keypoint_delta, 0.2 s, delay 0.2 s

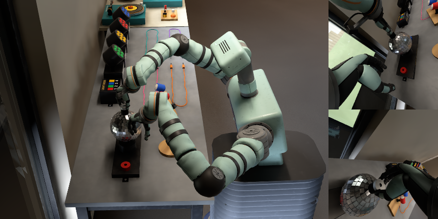R -171 908 1326, 2 100 1, -58 1 82, 22, tips 11 22 104, 20 57 105, 4 56 105. L -99 896 1127, 0 100 0, 79 0 -61, 44, tips 13 -11 104, 20 -67 106, 5 -68 105. Base. Camera 1149, -1 57 82, 100 1 0

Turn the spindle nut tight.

R500499499491499513508499489t504513496i499492498m500494498 L500500501t500500500i500500500m500500500 B500500500
